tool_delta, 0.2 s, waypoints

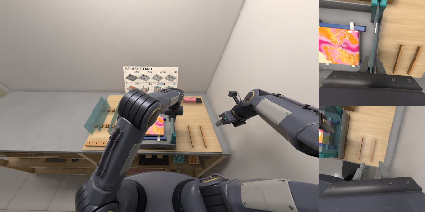R 328 469 314, -7 97 25, 97 0 26, 40. L 86 596 428, 0 100 0, 100 0 -2, 20. Base. Head 0 47. Camera 730, 0 73 68, 100 0 0

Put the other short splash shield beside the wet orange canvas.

R500500500500500500500 L500500487500500500500 B500500500
